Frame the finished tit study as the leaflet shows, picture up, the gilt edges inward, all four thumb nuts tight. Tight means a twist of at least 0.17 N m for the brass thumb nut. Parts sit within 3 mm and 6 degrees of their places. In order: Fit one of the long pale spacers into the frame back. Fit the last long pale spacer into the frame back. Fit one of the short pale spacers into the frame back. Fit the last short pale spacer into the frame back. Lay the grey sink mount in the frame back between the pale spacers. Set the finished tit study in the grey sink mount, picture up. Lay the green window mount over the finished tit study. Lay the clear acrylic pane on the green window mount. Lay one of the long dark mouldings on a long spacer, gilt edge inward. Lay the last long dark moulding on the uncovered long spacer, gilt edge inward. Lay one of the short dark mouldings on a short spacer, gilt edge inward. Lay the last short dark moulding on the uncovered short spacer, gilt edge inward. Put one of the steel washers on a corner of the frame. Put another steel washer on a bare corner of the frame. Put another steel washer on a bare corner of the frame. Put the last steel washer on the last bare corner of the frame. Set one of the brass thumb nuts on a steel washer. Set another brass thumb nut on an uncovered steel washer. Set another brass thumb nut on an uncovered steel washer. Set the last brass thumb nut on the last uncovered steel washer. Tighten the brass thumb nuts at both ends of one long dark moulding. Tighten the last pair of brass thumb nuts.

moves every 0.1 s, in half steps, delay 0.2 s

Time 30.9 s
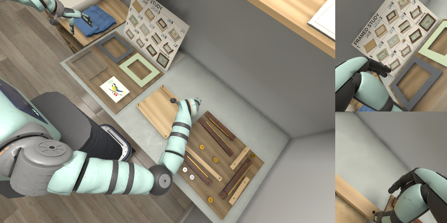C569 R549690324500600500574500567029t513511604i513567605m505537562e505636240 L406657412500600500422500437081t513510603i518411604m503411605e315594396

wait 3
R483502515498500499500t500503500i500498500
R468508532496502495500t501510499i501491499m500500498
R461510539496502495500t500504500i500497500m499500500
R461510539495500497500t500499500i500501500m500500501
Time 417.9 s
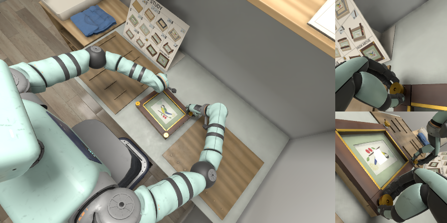C569 R550704322500600500422499563017t514525604i521553606m506555605e543646243 L511704365500600499487499401017t513476604i520446605m505445605e436640356

R497496501499502497500 L497498501500502500500
R497496501499530497500 L496498502500532500500t500485495
R499498502498566499500 L496498502501570498500t500487496
R500498500500584500500 L494498501501592498500t500485496
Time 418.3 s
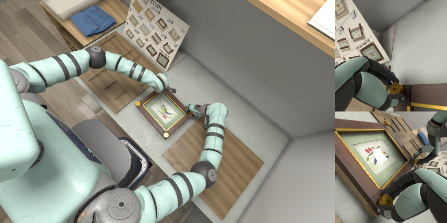C569 R550704322501600500433501574017t513525604i521553606m506555605e544646241 L511704365500600500470499405017t513476604i520447605m506446605e434639358

R500498500501590498500 L494498501500598500500t500484495e445472543
R500498500500590500500 L496498502500598500500
R498498499502588501500e500506471 L497498501498598499500i499509497
R498498499503580499500 L497498501498590499500
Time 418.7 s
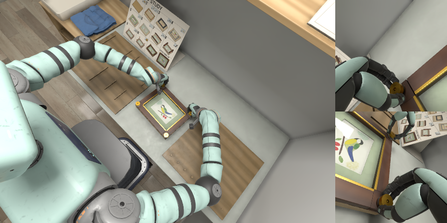C569 R550704322500600498485502599017t513525604i521553606m506555605e547645229 L510704365499600501420500441017t514476604i520446606m506446605e423634366

R500498500501570498500 L496498499498578499500
R501496498500566500500 L497496501500570500500
R501496498501564498500 L499496502500568500500
R501496498501564498500 L499496502500568500500e499550487
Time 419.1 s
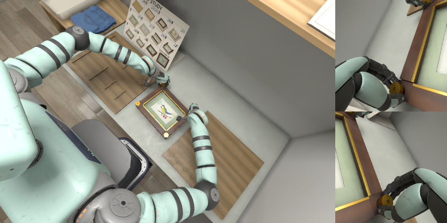C569 R550704322499600499539501592016t513525604i521553606m506555605e545650227 L510704365499600500400499498017t513475604i520445605m506446605e422627369

R501496498500568500500 L497496501498574499500
R501498498500578500500 L497498501498584499500
R499498497498586499500 L497496498498580499500t499486496
R499496497498588499500 L496496495498548499500
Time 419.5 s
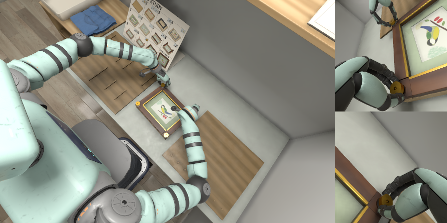C569 R550704322499600500585501552017t513524604i521553606m506554605e539658233 L510704366500600500419500558016t513474604i520444606m506446605e425638364

R499496497498588499500 L498496496500516500500
R499496497499588497500
R498496496499578497500e440512573
R498496496498544499500
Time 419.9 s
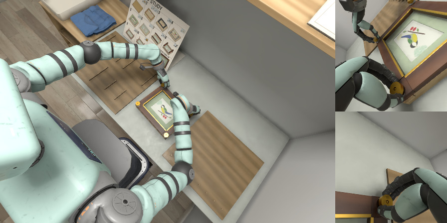C569 R550704322499600501600501496016t513524604i521552606m506554605e525667248 L510704366500600499428500569017t512475604i520445605m506445605e430639361

hold
Rt503517495i498492497
hold
Rt502511497i499495498m499496498 Lt501491497i499507498m500505498
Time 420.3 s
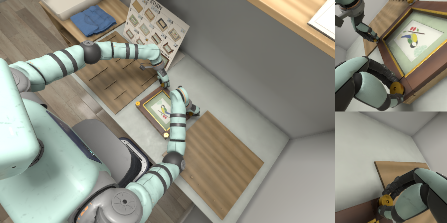C569 R550704322499600500597501476017t513524604i521552606m506554605e520667253 L510704366500600500427500569017t512475604i520445605m506446605e430639361

R498496496499498497500t500503500i500499500m500499500 L498496496501498498500t500498500i500502500m500501500
R498498496499494497500t499499500i500501500m500501500 L498496496501494498500t500501500i500499500m500499500
R498498496500486500500t499499500i500501500m500502500 L497496498500488500500t500501500i500498500m500498500
R498498496500472500500t499498500i500502500m500502500 L498498499502474501500t500501500i500498500m500498500
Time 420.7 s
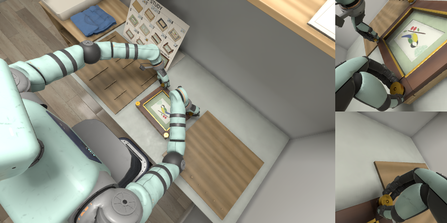C569 R550704322500600500598500478019t513523605i521554606m506555605e520667252 L510704366500600500426500567019t512476605i520444606m506445606e429639361

R499496497500442500500t499498500i500502500m500503500 L498498499502446501500t500502500i500497500m500498500
R499496497500416500500t499496499i500503500 L499496497500426500500t500503500i500497500m500497500e464466533
R499496497501412503500m500501500 L498494496500422500500
R499496497501418503500t500499500i499504500e560456441 L498496496498426499500
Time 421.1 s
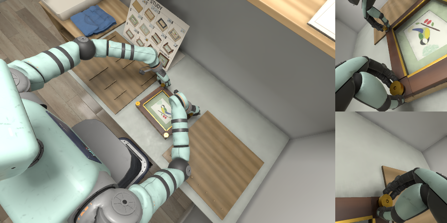C569 R550704322501600499599499517024t512520605i521556606m506558605e530664243 L510704366499600501407499536024t512478604i520441606m506442606e422635367

R498496499502418501500i499502499m500501500 L497496493498428499500t501501500i500501500e497480505
R497498498501414503500 L497498493498426499500
R497496498501410503500 L498498499501420498500m500501500
R497496498502406501500 L499496502501414498500
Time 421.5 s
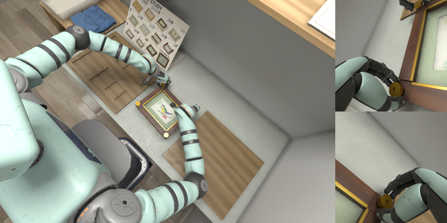C569 R550705322500600499564501577027t512519605i520559605m506559605e541655231 L510704365499600499404499474027t512480604i520441606m506440606e420629369

R499496497501404503500 L499496502503412499500
R499496497501402503500 L500496500502410501500
R501494498502402501500 L500496500502410501500
R501494498502404501500 L497498501502410501500
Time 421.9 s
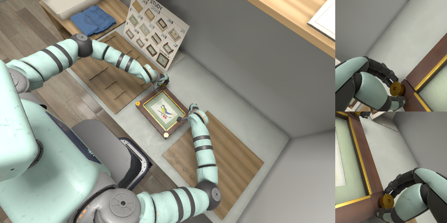C569 R550705322501600498506502600027t512519605i520559605m506559605e548645227 L510704365500600499434499425026t512480604i520441606m506441606e425637364

R500494500501402503500 L496498499502428501500
R496494502502400504500 L497498498502462501500
R494492501503416502500t500506500i500497501m500495501 L496498499501484503500t500495500i500506500m500506500e517498489
R494492501502448501500i500491501 L496498499501488503500
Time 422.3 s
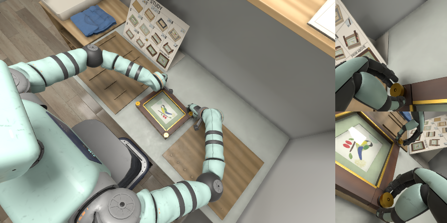C569 R551705322500600500432500573027t512519605i520559605m506559605e546644238 L511704365501600500478500402026t512480604i520441606m506441606e433641357

R496494499500476500500t500506500i500496500m500495500 L494498498502488501500t500495500i500507500m500506500
Rt500501499i500496499m500498499 Lt501497499i499502499m500502499
Rt501507498m500497498 L497498498500498500500t501491497i499504498m499503498
Rt501513496i499494498m500494497 Lt501485495i498507497m499506496
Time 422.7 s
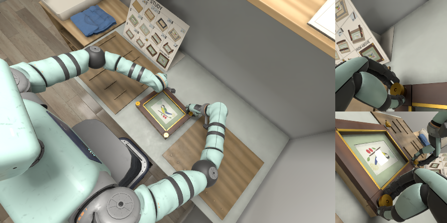C569 R550704322500600500420500561020t512523605i520555606m505555606e544644244 L510704365500600500484500401019t513477605i520445606m506446606e435641356

Rt502517495i499492498m499492497 L497496498t501484495i499509497m499507497
R498496499500516500500 L497496501500518500500
R498496499498552499500 L497496501500556500500
R498496499499580497500 L497496501500584500500
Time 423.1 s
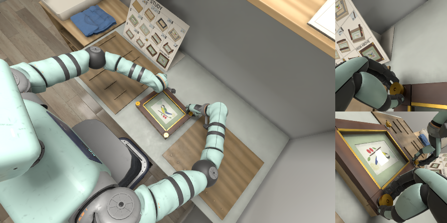C569 R551705322500600500423500564017t513525604i521554605m505554605e544644243 L511704365500600500479500402017t512476604i521446605m505447605e434641357

R498496499501588498500i498491497 L497496501500594500500i498508498e446474541
R498496499502590501500 L497496501498596499500
R498498499502590501500 L497496501498598499500
R498496499503586499500e500508481 L496496499498594499500
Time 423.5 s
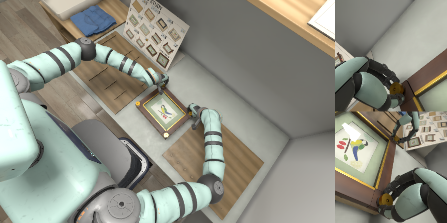C569 R551705322500600499477501597017t513525604i521555605m504554605e548642230 L510704365499600500423499436016t513475604i521446605m504447605e423636365

R497496501501576498500 L496496499498582499500e499456516
R498496499500570500500 L497496501498574499500
R498496499503568499500 L499496502500570500500t500487496i498510497m501508497
R498496499501568498500 L499494502501570498500e500546486
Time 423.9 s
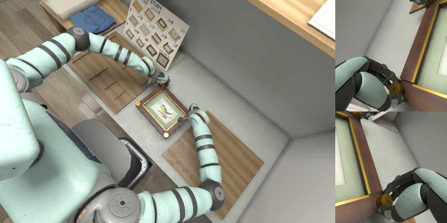C569 R551705322500600499541501591016t513525604i521555605m505553605e547645228 L510705365499600500400499501016t513475604i521445606m504446605e421628369

R498496499500568500500 L497496501500572500500
R499496502500576500500 L497496501498582499500
R498496499498586499500 L497496498498584499500
R498496499499590497500 L497496498498556499500
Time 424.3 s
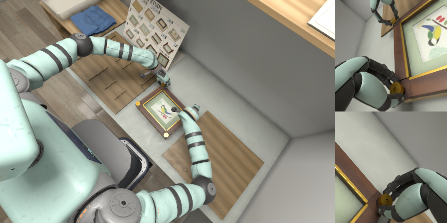C569 R551705322499600500583501556016t513525604i520554605m504553605e542653233 L510704366499600500417499556016t513475604i521445606m505446605e424637365

R498496499499590497500
R498494499498590499500t501516495m501496499 Lt500489497i498509497m500506498
R498496499498584499500e442522574 Lt499491498i498508498m500504499
R497496498498552499500 Lt500489497m500505498
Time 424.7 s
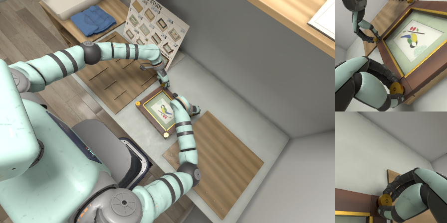C569 R551704322499600500600501492017t512524604i520554605m505553605e530662246 L510704366500600500428500569017t512475604i520446605m505446605e430639361

R497496498498518499500 Lt500487496i499509497m500506497
Lt501486496i499510497m500508497
hold
Rt502512496i499494498m500496498 Lt501489497i498507498m500505498
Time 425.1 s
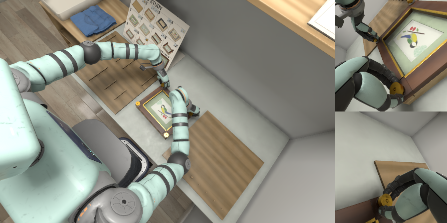C569 R550705322499600499597500477016t511524604i520554605m506553605e525664252 L510704366500600500427500569016t512475604i521446605m505446605e430639361

R498496499501498498500t501504499i499498499m500499499 L497496498501498498500t500497499i499502499m500502499
R498496499503496499500t500499500i500501500m500501500 L497496498501496498500t500501500i500499500m500499500
R498496499502490501500t500499500i500501500m500501500 L498496499500490500500t500502500i500499500m500499500
R498496499500478500500t500498500i500502500m500502500 L498496499500480500500t500502500i500498500m500498500
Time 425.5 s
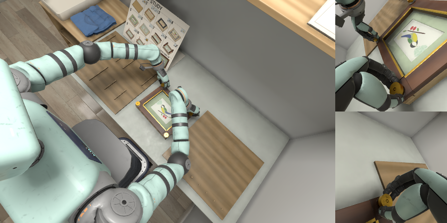C569 R550704322500600500598500478019t511523604i520555605m506554605e525664252 L510704366500600500426500568019t512476604i521444606m505445605e429639361

R498496499500448500500t500498500i500502500m500503500 L498496499502452501500t500502500i500498500m500498500
R498496499500420500500t500497500i500504500m500504500 L498496499500428500500t500503500i500497500m500497500
R499496497500412500500i500502500e562458435 L498496496498422499500t500502500
R499496497501416503500 L498496496500424500500i499499500
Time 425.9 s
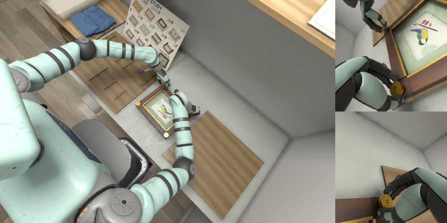C569 R550704322501600500597499523025t511520604i521558605m506558605e533661243 L510705366499600501405499532025t512479604i521441606m505442605e422637366

R499496497501416503500t501499500 L497496493500426500500t501501500e498468511
R499498497501412503500t501500500 L497498493498426499500
R498498499501408503500t501500500 L499498497499420497500
R498496499501406503500t501500500i500501500 L501496503501414498500
